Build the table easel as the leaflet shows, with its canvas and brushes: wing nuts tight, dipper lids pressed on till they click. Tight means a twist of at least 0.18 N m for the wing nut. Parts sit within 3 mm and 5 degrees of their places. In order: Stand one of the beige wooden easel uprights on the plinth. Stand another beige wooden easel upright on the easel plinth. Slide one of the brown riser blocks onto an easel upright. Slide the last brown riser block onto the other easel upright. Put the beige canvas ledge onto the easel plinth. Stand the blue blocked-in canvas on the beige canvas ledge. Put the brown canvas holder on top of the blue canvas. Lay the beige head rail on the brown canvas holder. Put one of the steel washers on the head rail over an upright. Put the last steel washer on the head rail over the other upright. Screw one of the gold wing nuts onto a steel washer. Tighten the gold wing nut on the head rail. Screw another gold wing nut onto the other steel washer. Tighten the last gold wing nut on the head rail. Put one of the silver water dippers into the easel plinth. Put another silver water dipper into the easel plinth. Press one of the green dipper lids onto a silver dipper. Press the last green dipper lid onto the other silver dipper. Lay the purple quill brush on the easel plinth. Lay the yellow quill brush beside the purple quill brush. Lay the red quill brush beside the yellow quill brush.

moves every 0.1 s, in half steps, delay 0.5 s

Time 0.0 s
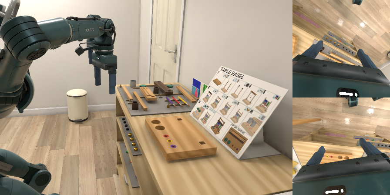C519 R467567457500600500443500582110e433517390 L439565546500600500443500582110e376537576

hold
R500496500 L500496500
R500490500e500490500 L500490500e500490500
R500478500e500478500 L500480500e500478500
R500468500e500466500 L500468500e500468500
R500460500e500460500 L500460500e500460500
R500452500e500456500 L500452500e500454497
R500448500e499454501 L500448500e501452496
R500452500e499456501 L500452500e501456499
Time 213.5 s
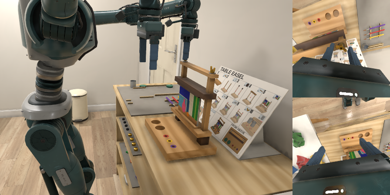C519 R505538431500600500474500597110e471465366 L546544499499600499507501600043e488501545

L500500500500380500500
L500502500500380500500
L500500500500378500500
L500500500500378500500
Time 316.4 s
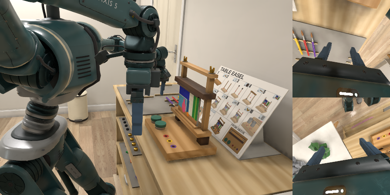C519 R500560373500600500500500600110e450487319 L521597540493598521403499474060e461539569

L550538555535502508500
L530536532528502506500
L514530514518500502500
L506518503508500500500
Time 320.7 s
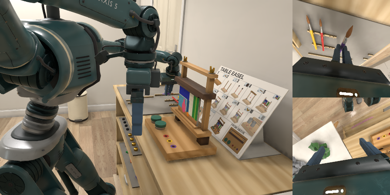C519 R500560373500600500500500600110e450487319 L533600548494596526403501475008e468541567

L471472392463500494500
L477476389465500492500
L487480388466500491500
L494486387468498492500e523510492
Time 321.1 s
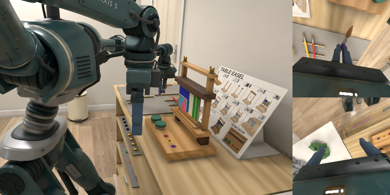C519 R500560373500600500500500600110e450487319 L523592528501600501403501475008e460539570

L502492387469498494500e537516484
L509496386470500492500e547524477
L515500386470500492500e551528473
L521504389472500494500
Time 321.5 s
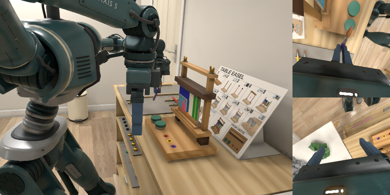C519 R500560373500600500500500600110e450487319 L518586505507597476403501475008e460539570

L526508392473500492500
L532512395473500492500
L535514395473500492500
L536518399473500492500
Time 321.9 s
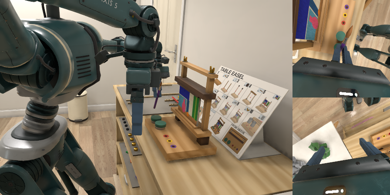C519 R500560373500600500500500600110e450487319 L518584481512589456403500474008e470544565

L534526406473498492500
L530530419475498494500
L519530448480500494500
L510528476487500496500
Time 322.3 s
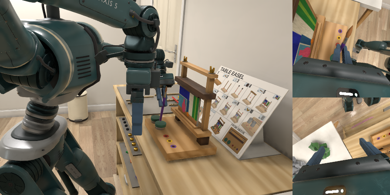C519 R500560373500600500500500600110e450487319 L524586458516578439403500475008e481553556

L504518493
hold
hold
hold
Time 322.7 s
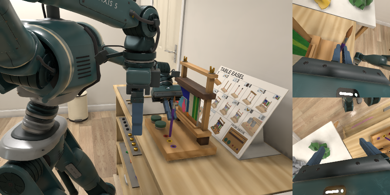C519 R500560373500600500500500600110e450487319 L531591438519564425403500475008e486563547

L500504500
L503506500
L504510499
L503512500501500499500
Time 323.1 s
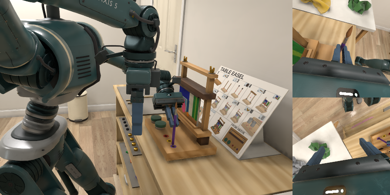C519 R500560373500600500500500600110e450487319 L531594437520562424403500474008e486564546

L501512501
L500510500
L500512500
L500512500
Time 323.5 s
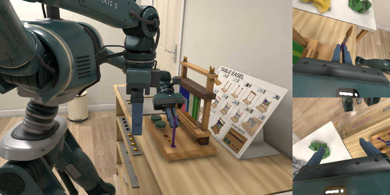C519 R500560373500600500500500600110e450487319 L532595437520562424403500474008e486565546

L500512500
L500510500e500498500
L500510500e500498500
L501512501
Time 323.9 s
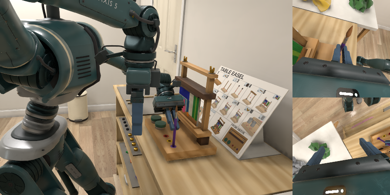C519 R500560373500600500500500600110e450487319 L532597437521562424403501474008e485566546

L500514500
L500512500
L500510500
L500510500
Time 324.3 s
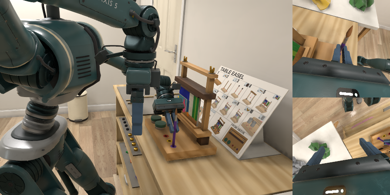C519 R500560373500600500500500600110e450487319 L532600437521562424403501474008e485566546

L500508500
L500508500
L500500500
L501500501
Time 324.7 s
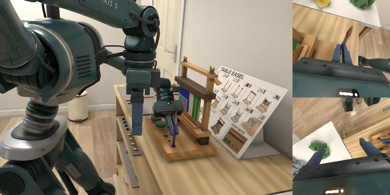C519 R500560373500600500500500600110e450487319 L532603437520562424403501474008e485567545

hold
hold
hold
hold
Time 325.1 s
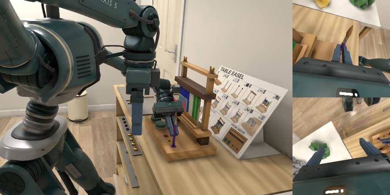C519 R500560373500600500500500600110e450487319 L532603437521562424403501474008e485567545

L500500500500500500518
hold
hold
hold
L500500500
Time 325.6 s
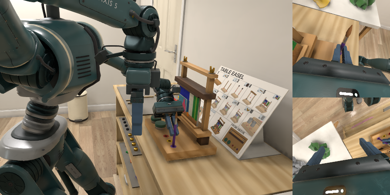C519 R500560373500600500500500600110e450487319 L532602437520562424403500474008e485567545

hold
L498494510
L492478527
L489462544
